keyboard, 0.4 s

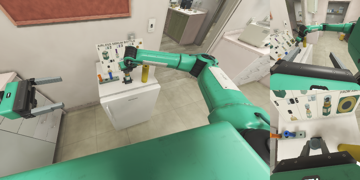R -62 442 553, -19 87 46, 92 0 38, 34. L -274 253 200, 87 19 46, 44 12 -89, 110. Base. Camera 1322, 0 77 63, 100 0 0

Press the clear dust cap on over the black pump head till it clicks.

R> a1 f12 w2 x10
